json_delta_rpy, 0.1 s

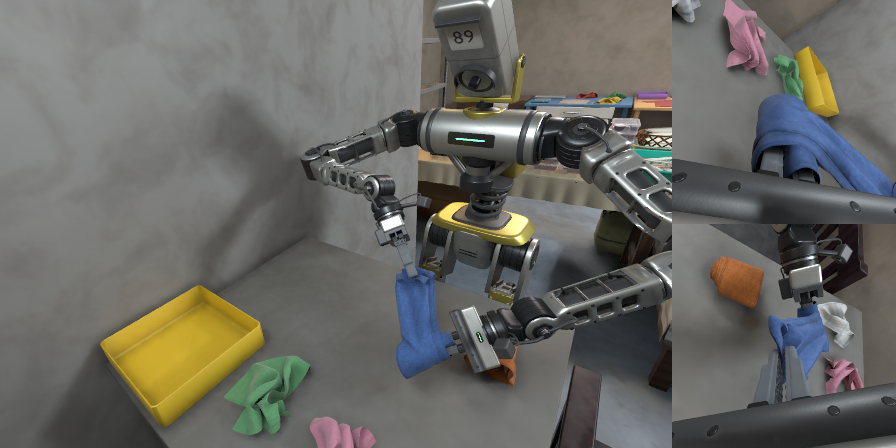R 418 22 201, 30 63 -72, 71 36 61, 6. L 522 116 108, 63 -69 -35, -31 -64 70, 4. Base. Camera 943 330 637, -63 -63 -45, -68 73 -8

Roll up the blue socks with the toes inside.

{"right": {"position": {"x": 1.9, "y": 2.3, "z": -2.5}, "rotation": {"roll": 0.2, "pitch": 0.0, "yaw": 0.1}, "grip": 0.04}, "left": {"rotation": {"roll": -4.6, "pitch": 5.5, "yaw": 2.4}}}
